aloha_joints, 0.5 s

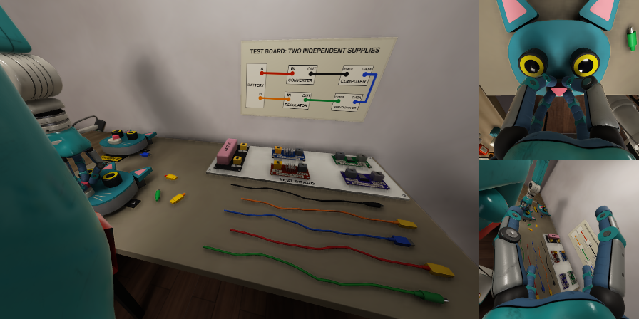R joints 36 57 -3 139 117 -53 83, 288 -111 453, 1 98 -18, 99 -4 -11, 126, tips 0 -73 123, 72 0 123, 0 72 123, -72 0 123. L joints -3 126 -72 136 56 -16 -147, 84 520 74, -2 -1 -100, 98 -21 -2, 19, tips 0 15 122, 15 0 123, 0 -18 122, -18 0 123. Torso joints 543. Base. Head 46 31. Camera 138 64 310, 60 61 -52, 72 -70 0
[-0.044, 2.194, -1.254, 2.381, 0.974, -0.282, -2.565, 0.15, 0.000, 0.015, 0.122, 0.015, 0.000, 0.123, 0.000, -0.018, 0.122, -0.018, 0.000, 0.123, 0.636, 0.988, -0.059, 2.424, 2.046, -0.921, 1.440, 1.00, 0.000, -0.073, 0.123, 0.072, 0.000, 0.123, 0.000, 0.072, 0.123, -0.072, 0.000, 0.123, 0.543, 0.000, 0.000, 0.000, 0.799, 0.546]

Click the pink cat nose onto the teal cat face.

[-0.065, 2.275, -1.234, 2.410, 1.095, -0.238, -2.668, 0.17, 0.000, 0.017, 0.122, 0.017, 0.000, 0.123, 0.000, -0.017, 0.123, -0.018, 0.000, 0.124, 0.639, 0.988, -0.060, 2.424, 2.046, -0.920, 1.442, 1.00, 0.000, -0.073, 0.123, 0.072, 0.000, 0.123, 0.000, 0.072, 0.123, -0.072, 0.000, 0.123, 0.542, 0.000, 0.000, 0.000, 0.801, 0.546]
